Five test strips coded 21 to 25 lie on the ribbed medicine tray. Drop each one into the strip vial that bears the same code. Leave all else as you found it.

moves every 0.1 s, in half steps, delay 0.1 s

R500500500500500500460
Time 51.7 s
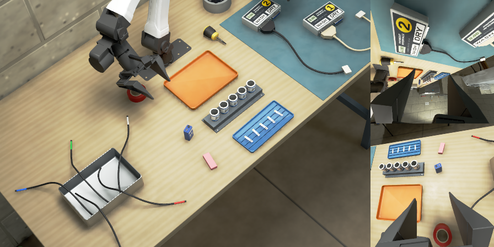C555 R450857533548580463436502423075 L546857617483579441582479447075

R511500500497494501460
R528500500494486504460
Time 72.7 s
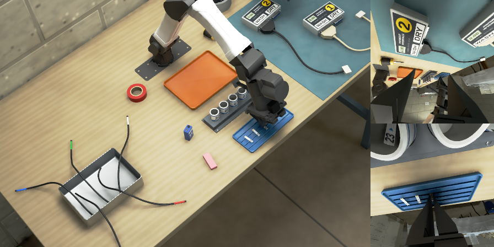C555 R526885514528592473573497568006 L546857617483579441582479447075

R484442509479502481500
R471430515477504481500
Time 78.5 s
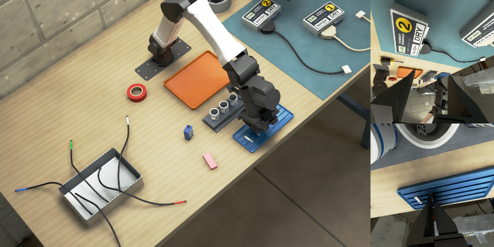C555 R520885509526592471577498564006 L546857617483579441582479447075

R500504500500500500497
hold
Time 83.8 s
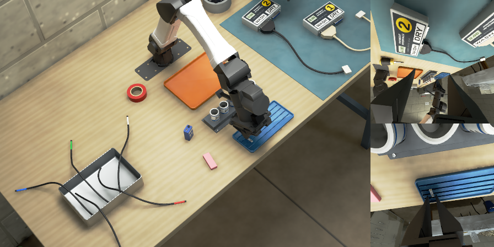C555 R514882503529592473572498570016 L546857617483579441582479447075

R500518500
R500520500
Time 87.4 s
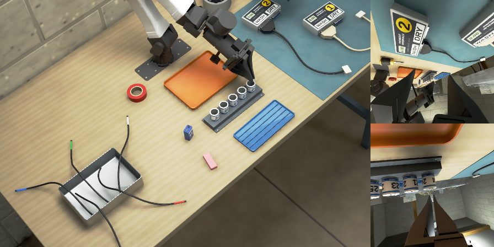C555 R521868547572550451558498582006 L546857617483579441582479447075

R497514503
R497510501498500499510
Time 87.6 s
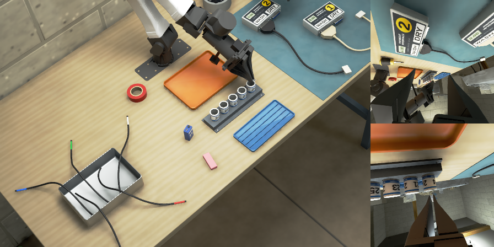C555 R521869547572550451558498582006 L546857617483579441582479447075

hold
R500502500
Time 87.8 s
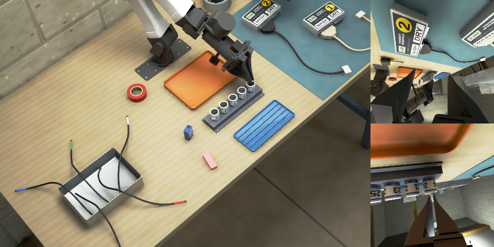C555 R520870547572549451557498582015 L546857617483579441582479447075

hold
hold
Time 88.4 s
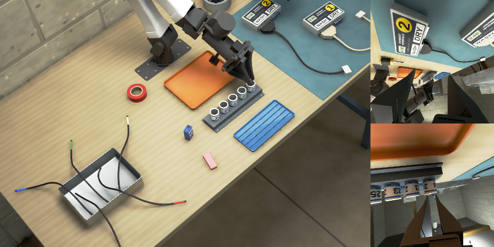C555 R520870547571550451557498582016 L546857617483579441582479447075

R482432513506500513540
R471432519506500513540
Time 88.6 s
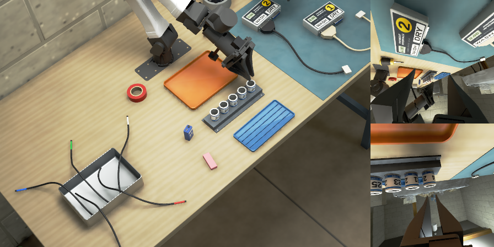C555 R520865548570554452557499582016 L546857617483579441582479447075

R463442524508500514537
R464458523508500514500
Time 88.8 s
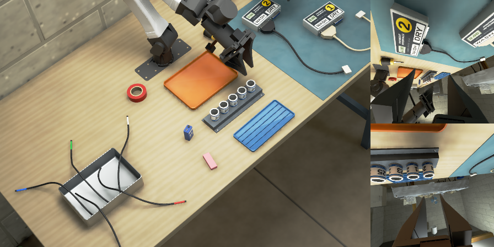C555 R518858549567557453557500582045 L546857617483579441582479447075

R470474517507500511500
R482486508505500508500
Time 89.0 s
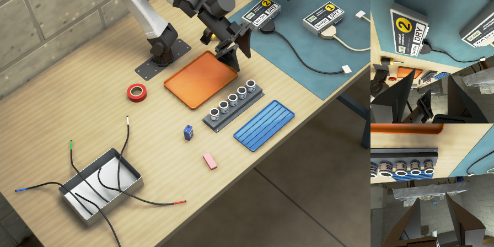C555 R515853551565561455557500582059 L546857617483579441582479447075

hold
R497498501
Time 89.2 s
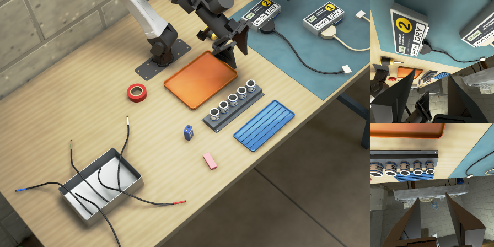C555 R513852552563564456557500582059 L546857617483579441582479447075

R497500501
hold
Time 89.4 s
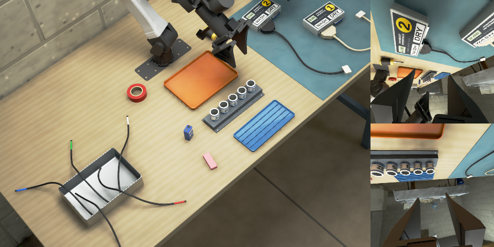C555 R512852552563564456557500582059 L546857617483579441582479447075

hold
hold
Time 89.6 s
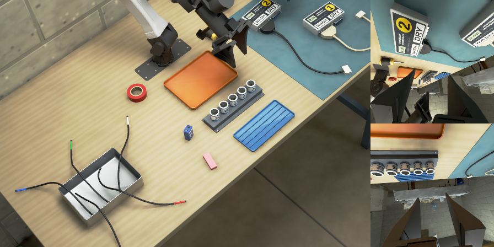C555 R512852552563564456557500582059 L546857617483579441582479447075

hold
hold
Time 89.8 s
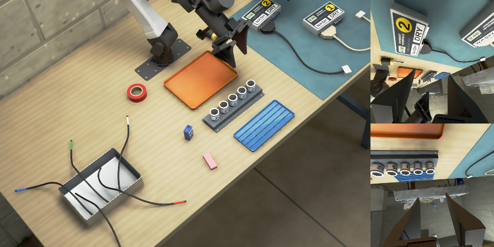C555 R512852552563564456557500582059 L546857617483579441582479447075

hold
hold
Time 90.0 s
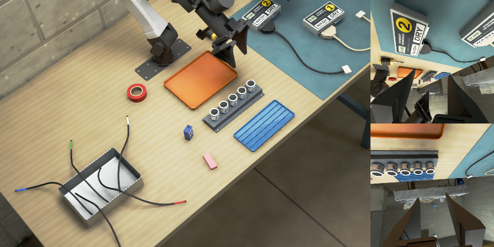C555 R512852552563564456557500582059 L546857617483579441582479447075

done
